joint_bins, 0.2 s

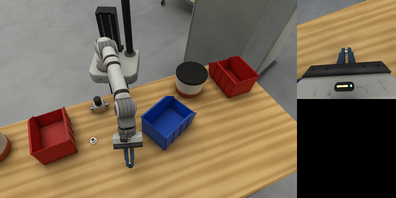R joints -20 51 42 -10 49 -164, 863 267 85, 63 9 -77, 15 -99 0, 8. Torso joints 598. Camera 1142 354 859, -61 -3 -79, -5 100 0

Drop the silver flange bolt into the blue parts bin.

121 114 136 130 139 126 1 128
